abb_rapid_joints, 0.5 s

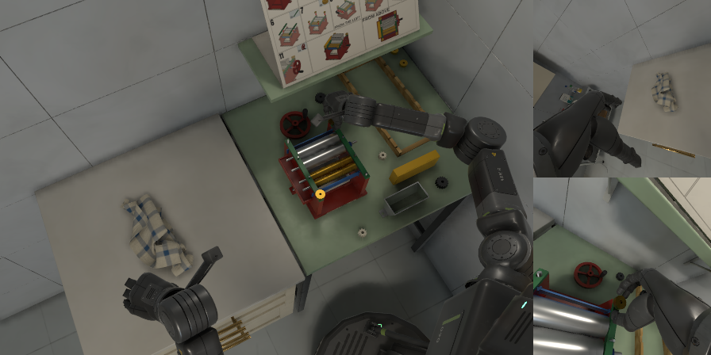R joints 49 66 -42 92 41 -84 65, 502 -513 146, 0 0 -100, 67 -74 0, 31, tips 15 23 124, 23 70 125, 6 70 125, -10 41 66, -22 39 60. L joints 89 22 -47 76 49 -103 36, 595 151 387, 0 0 -100, -100 0 0, 96, tips 15 12 123, 21 -106 124, 4 -106 125, -13 -107 122, -28 -104 102. Torso joints 380. Base. Camera 310 200 1329, 22 -36 -91, -89 -45 -3
T_ROB_R: MoveAbsJ [49.2,66.1,-42.1,92.0,41.4,-83.8,64.7], vmax, fine, tool0;
T_ROB_R: g_MoveTo 31.1;
T_ROB_R: Set_thumb [15.0,23.5,124.2];
T_ROB_R: Set_index [23.4,69.6,124.9];
T_ROB_R: Set_middle [6.1,69.6,125.4];
T_ROB_R: Set_ring [-10.0,40.5,65.7];
T_ROB_R: Set_little [-21.6,38.8,59.5];
T_ROB_L: MoveAbsJ [89.3,21.6,-47.3,75.7,48.8,-102.6,35.8], vmax, fine, tool0;
T_ROB_L: g_MoveTo 96.0;
T_ROB_L: Set_thumb [15.0,12.0,123.1];
T_ROB_L: Set_index [21.1,-105.7,124.2];
T_ROB_L: Set_middle [4.0,-106.2,125.3];
T_ROB_L: Set_ring [-12.6,-106.9,121.5];
T_ROB_L: Set_little [-28.1,-104.4,102.2];
Set_torso [379.7];
Set_base [0.0,0.0,0.0];

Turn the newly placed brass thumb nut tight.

T_ROB_R: MoveAbsJ [44.8,73.0,-39.9,90.5,58.7,-64.0,33.2], vmax, fine, tool0;
T_ROB_R: g_MoveTo 31.5;
T_ROB_R: Set_thumb [15.2,23.3,124.2];
T_ROB_R: Set_index [23.4,69.5,125.0];
T_ROB_R: Set_middle [5.6,69.6,125.2];
T_ROB_R: Set_ring [-10.0,40.6,65.4];
T_ROB_R: Set_little [-21.3,38.8,59.6];
T_ROB_L: MoveAbsJ [89.3,21.6,-47.3,75.5,48.8,-102.5,35.7], vmax, fine, tool0;
Set_base [0.1,-0.1,0.0];
